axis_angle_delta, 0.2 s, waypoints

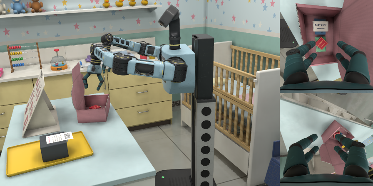R 500 -240 1027, 12 47 -88, -63 72 30, 43, tips 19 -30 131, 19 30 131, -19 30 131, -19 -30 131. L 544 7 991, 20 18 -96, 98 0 20, 54, tips 19 35 131, 19 -35 131, -19 -35 131, -19 35 131. Base. Camera 246 1601 1481, 1 -95 -32, -100 1 -5

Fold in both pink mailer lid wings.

right position: 3.3 2.1 1.0; rotation: -0.15 -0.46 0.87 18.3; thumb: 0.0 0.0 0.0; index: 0.0 0.0 0.0; middle: 0.0 0.0 0.0; ring: 0.0 0.0 0.0
left position: -0.5 1.9 7.8; rotation: -0.34 -0.93 -0.12 14.5; gripper: 5.4; thumb: 0.0 0.0 0.0; index: 0.0 0.0 0.0; middle: 0.0 0.0 0.0; ring: 0.0 0.0 0.0
base: 0.0 0.0 0.0
